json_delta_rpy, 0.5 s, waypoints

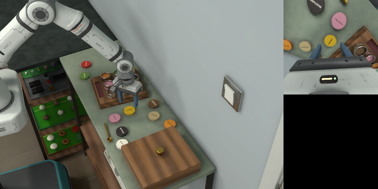R 604 -158 59, 1 0 -100, -68 73 0, 63. Base. Camera 319 -1281 1186, 22 70 -68, 94 -33 -4

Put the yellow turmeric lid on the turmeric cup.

{"arm": {"position": {"x": 0.7, "y": -1.3, "z": -44.0}, "rotation": {"roll": -0.5, "pitch": -0.1, "yaw": 0.0}}}
